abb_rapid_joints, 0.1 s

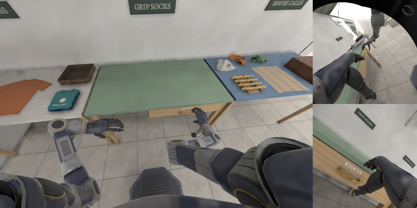R joints -29 30 116 68 57 -69 -120, 504 -359 782, 67 0 -75, 75 0 67, 83, tips 15 -2 126, 23 95 127, 4 97 128, -14 98 124, -31 94 107. L joints 57 15 -28 91 73 -115 -86, 370 210 918, 6 -42 -91, -11 90 -42, 96, tips 15 18 120, 21 -108 123, 4 -112 122, -12 -113 118, -28 -110 98. Torso joints 637. Base. Camera 107 -9 1492, 61 -7 -79, -12 -99 0
T_ROB_R: MoveAbsJ [-28.6,30.2,115.7,68.5,57.2,-69.4,-119.6], vmax, fine, tool0;
T_ROB_R: g_MoveTo 83.3;
T_ROB_R: Set_thumb [15.2,-2.2,125.5];
T_ROB_R: Set_index [22.7,94.8,127.5];
T_ROB_R: Set_middle [3.7,97.4,127.7];
T_ROB_R: Set_ring [-13.5,97.8,124.3];
T_ROB_R: Set_little [-30.7,94.3,107.5];
T_ROB_L: MoveAbsJ [57.5,15.2,-28.3,91.3,72.8,-114.9,-86.5], vmax, fine, tool0;
T_ROB_L: g_MoveTo 96.0;
T_ROB_L: Set_thumb [14.7,18.3,119.8];
T_ROB_L: Set_index [20.7,-107.7,123.3];
T_ROB_L: Set_middle [3.7,-112.3,121.9];
T_ROB_L: Set_ring [-12.4,-112.5,118.4];
T_ROB_L: Set_little [-27.8,-109.6,98.0];
Set_torso [637.5];
Set_base [0.0,0.0,0.0];

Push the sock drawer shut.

T_ROB_R: MoveAbsJ [-31.3,30.1,117.3,73.2,54.9,-70.2,-115.2], vmax, fine, tool0;
T_ROB_R: g_MoveTo 96.0;
T_ROB_R: Set_thumb [15.4,-12.6,123.3];
T_ROB_R: Set_index [20.7,105.8,124.5];
T_ROB_R: Set_middle [3.7,106.4,125.8];
T_ROB_R: Set_ring [-12.5,106.8,121.3];
T_ROB_R: Set_little [-27.7,104.3,102.5];
T_ROB_L: Set_thumb [14.6,18.6,119.4];
T_ROB_L: Set_index [21.0,-112.0,120.4];
T_ROB_L: Set_middle [3.7,-112.4,121.9];
T_ROB_L: Set_ring [-12.4,-113.0,118.6];
T_ROB_L: Set_little [-27.8,-109.7,97.9];
Set_base [0.2,0.0,0.0];
